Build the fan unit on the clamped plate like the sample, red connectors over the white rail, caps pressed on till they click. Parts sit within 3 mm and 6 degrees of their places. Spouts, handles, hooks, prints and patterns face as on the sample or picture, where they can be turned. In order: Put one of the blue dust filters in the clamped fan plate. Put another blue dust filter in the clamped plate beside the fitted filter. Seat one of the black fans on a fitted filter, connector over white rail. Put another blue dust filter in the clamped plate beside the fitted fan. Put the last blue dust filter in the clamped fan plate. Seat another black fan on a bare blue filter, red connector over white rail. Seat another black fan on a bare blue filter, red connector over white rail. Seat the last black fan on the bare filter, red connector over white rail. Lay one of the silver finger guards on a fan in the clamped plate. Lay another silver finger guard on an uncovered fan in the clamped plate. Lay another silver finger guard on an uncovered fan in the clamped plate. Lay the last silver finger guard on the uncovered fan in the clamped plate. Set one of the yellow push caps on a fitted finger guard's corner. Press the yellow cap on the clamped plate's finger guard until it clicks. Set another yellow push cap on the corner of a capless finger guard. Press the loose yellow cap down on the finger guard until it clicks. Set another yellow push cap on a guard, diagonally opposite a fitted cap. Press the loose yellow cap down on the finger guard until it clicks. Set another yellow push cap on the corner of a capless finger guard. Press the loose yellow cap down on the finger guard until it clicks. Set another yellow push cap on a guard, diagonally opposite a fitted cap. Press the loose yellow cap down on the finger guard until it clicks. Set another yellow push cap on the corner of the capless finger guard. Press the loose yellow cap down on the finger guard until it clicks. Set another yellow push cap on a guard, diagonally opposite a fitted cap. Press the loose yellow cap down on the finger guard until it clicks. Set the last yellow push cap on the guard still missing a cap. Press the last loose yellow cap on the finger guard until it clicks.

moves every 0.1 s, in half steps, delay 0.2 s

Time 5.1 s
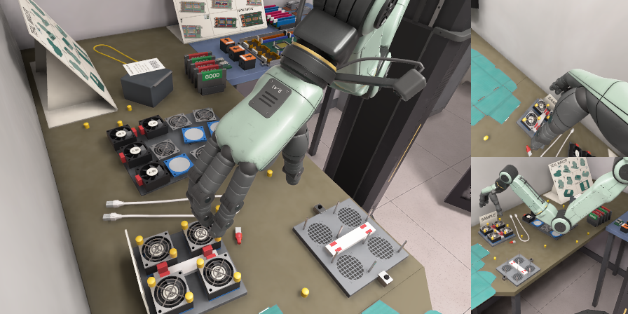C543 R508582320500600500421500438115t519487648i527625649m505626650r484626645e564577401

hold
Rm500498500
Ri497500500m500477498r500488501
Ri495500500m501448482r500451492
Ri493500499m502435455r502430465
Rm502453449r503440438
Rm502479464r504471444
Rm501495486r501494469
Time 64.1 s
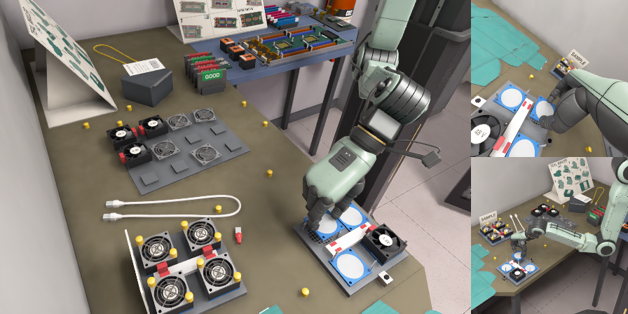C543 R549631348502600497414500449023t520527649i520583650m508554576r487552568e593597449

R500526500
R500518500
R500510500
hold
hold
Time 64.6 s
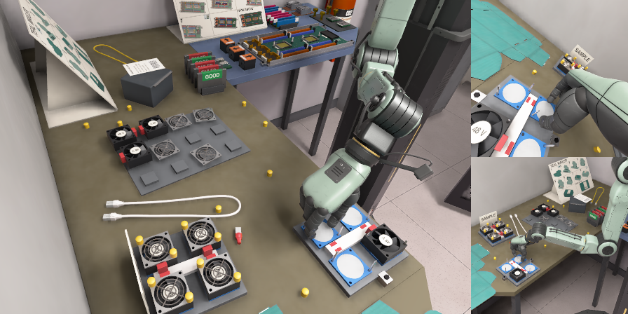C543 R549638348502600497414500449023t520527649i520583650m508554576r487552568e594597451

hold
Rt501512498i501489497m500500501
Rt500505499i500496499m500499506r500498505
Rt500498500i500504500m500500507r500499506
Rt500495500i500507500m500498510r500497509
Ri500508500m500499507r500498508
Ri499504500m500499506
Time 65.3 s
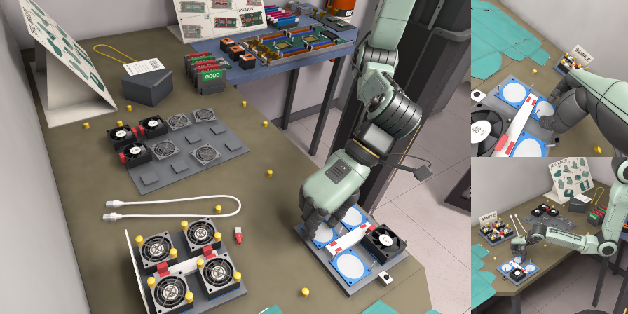C543 R549638348502600497414500449023t520527648i520584650m508553581r487550572e594597451

Rt500499500
hold
hold
hold
R500492500
R500480500
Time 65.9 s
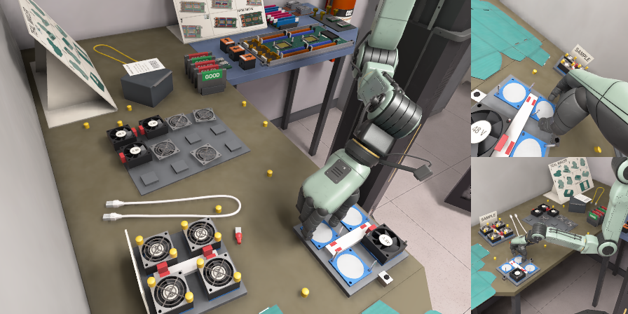C543 R549638348502600497414500449030t519522649i519591650m508552589r487548580e594597451

R500462500
R500444500
R500442500
R500456500
R500474500
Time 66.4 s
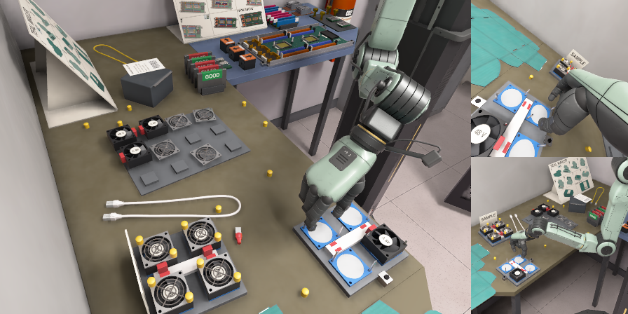C543 R549629348501600497414500449030t519522649i519591650m508552589r487548580e593597449

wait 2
R500500500
hold
Rt500499500i501501500m500500501
Rt500492502i501510502m499501511
Rt500479502i505522502m497517541
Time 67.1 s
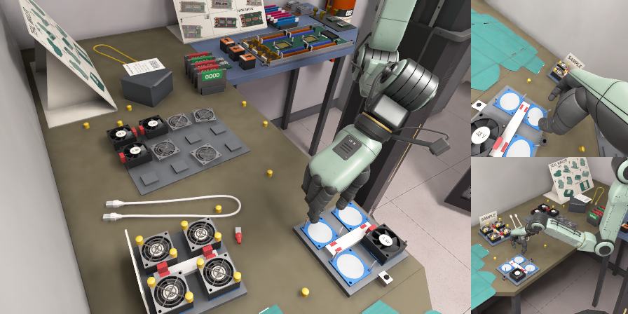C543 R549624349502600497414500449030t519522649i519591650m508552589r487548580e593597447

Rt500472500i507525500m499543555
Rt500474497i507523497m501564545
Ri507514497m502552520
Rm502534504
Rm501515500
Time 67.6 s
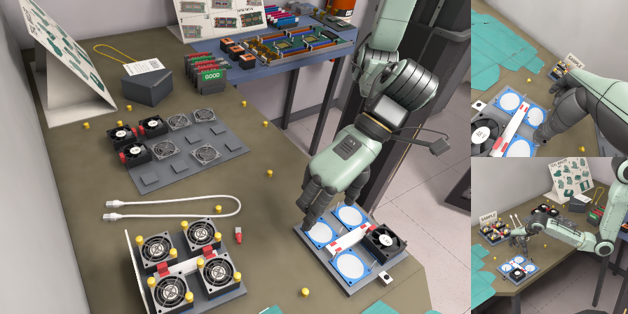C543 R549624349502600497414500449091t519494649i526618651m506591646r487548580e593597447

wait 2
Rm500501500
hold
Rt500505501i500496501m500499500
R491492505500506500500t500509501i500493501m500495500
R482484513500514500500t500511501i500490501m500492500
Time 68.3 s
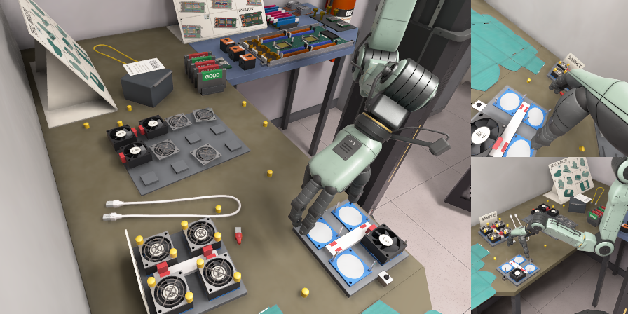C543 R549624349502600497414500449115t519487647i531625649m508626650r487548580e593597447

R461484528503522501500t500511500i500490500m500490500
R437488547506530499500t500511500i500490500m500490500
R425494558506532499500t500511500i500490500m500489500
R418500562506534499500t500507500i500489500m500489500
R418502565506534499500t500507500i500491500m500489500
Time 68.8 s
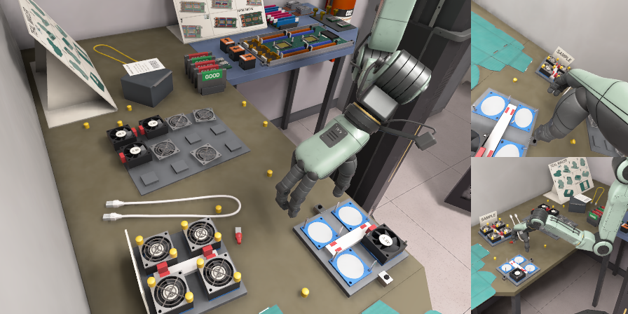C543 R540621355502600499407501464091t519503649i530611650m508615650r487548580e592597446

R418502565507534500500i500497500m500495500
R417502563507534500500t500504500i500498500m500495500
R416502562505534501500t500502500i500498500m500499500
R417502563505536501500t500499500i501500500
R418502565507534500500t500501500i501500500m500499500
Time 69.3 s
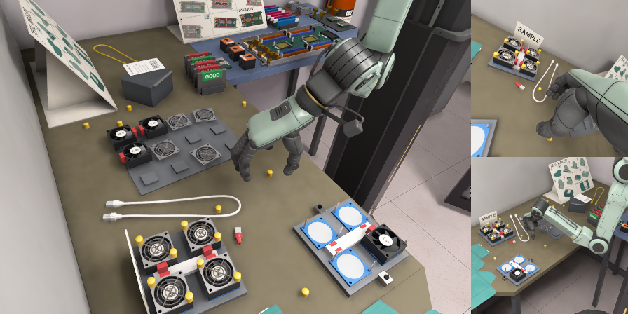C543 R518621373504600503400504495069t519513649i530600650m508602650r487548580e588596444

R417502563507534500500t500505500i500498500m500497500r500501499
R417502563507534500500t500501500i499500500m500499500r500501500
R415502564507534500500m500499500
R417502563507534500500i500501500r500500501
R417502563507534500500
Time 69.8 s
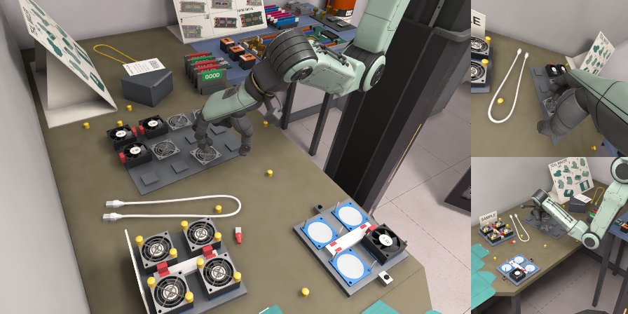C543 R495621391507600506404505528064t519516649i531598650m508599650r487549579e578594439

R417502563505534501500
R415502564505534501500
R415502564507534500500
R415502564507534500500
R417502563505534501500
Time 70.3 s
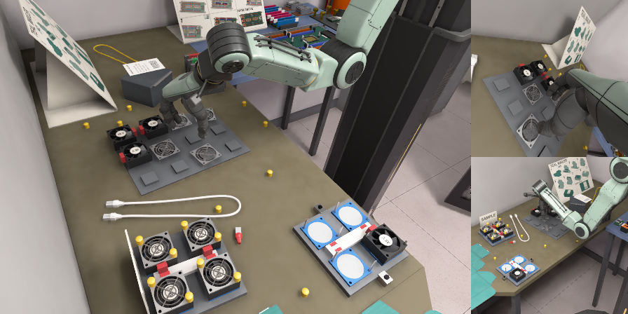C543 R472622409510599508419504558066t519514649i531599650m508599650r487549580e562590434

R424508556505534501500
R433516549504530500500
R455526534504518500500
R475532517
R490524506
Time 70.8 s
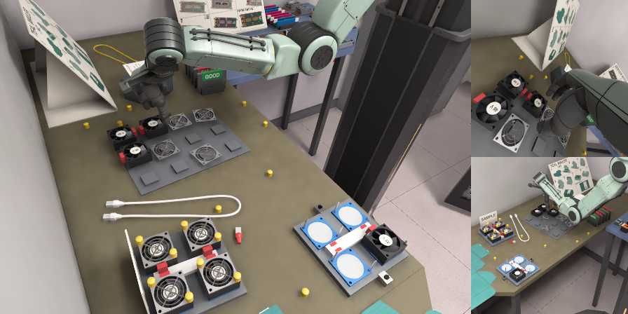C543 R451624425515599509441501581066t519514649i531599650m508599650r487549580e542579431

hold
hold
R500518500
R497534499
R498540501
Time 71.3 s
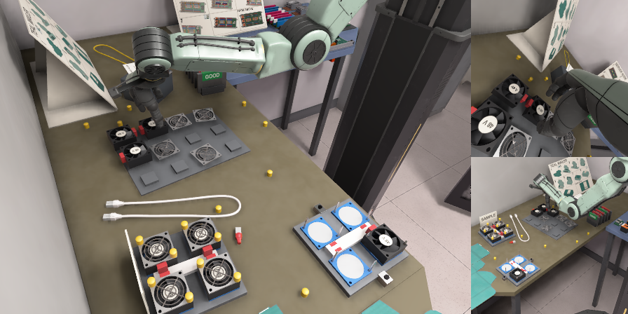C543 R447629427515598510443500582066t519514649i531599650m508599650r487549580e539578432

R500534500
R500520500
hold
hold
hold
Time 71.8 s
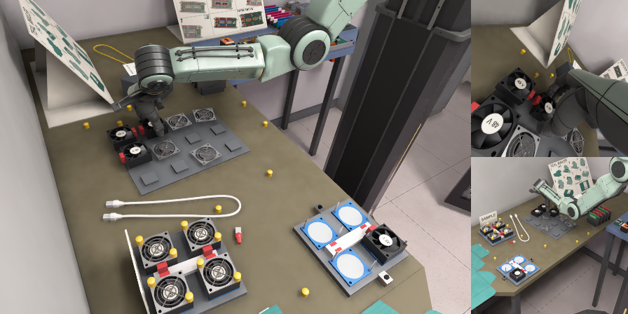C543 R447638428515598510443500582066t519514649i531599650m508599650r487549580e539578432

Rt500502500i500499500m500498500
Rt500505500i500495500m500495500
Rm500495500
Rt500504500i500495500m500495500
R502500499500502500500t500503500i500498500m500498500
Rt501513498i500494499m500494498r500500497
R500500500t502523496i499490498m500490497r500500496
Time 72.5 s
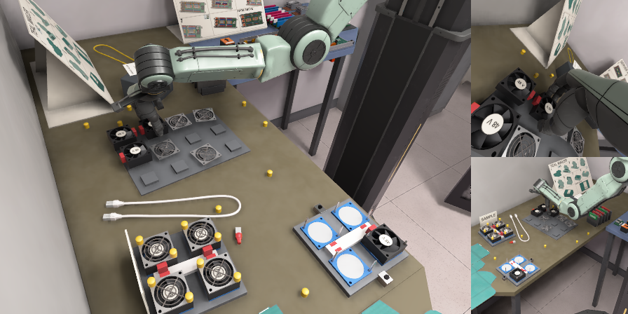C543 R447637428514598510443500582058t519518649i531595650m508594650r487549580e539578432

Rt502525495i499489498m499489497
Ri499488498m499488497r500500496
Rt501521497i499489499
Rt501519497m500489498r500500497
Rt500518497i499490499m500490498r500501497
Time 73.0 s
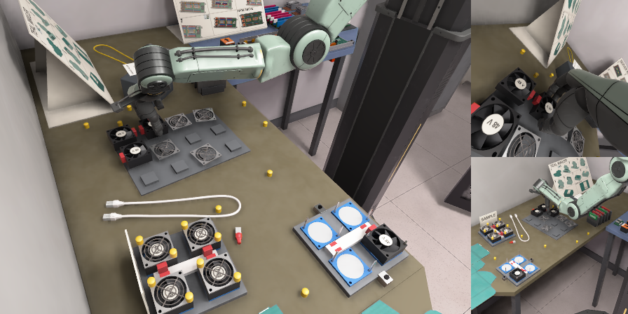C543 R447638427514598510444500583054t520520648i531593650m508593650r487549576e539577432

Rt500516498i500492499m500491499r500501497
Rt500514498i500493499m500492498r500501497
R500496500t500513498m500493498r500501497
R500478500t500512498i499494499r500501497
R503460498500498500500m500494499
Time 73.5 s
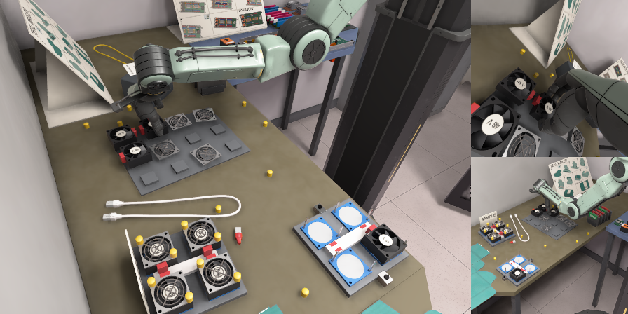C543 R447637427514598510444500583055t519519649i531593650m508593650r487550571e539577432

R521450488500486500500t501513499r499501499
R544448476500476500500t501515499m500493499
R568460462500470500500t501516498i500493499
R587480451500466500500t501515498
R597494447500466500500t501514498
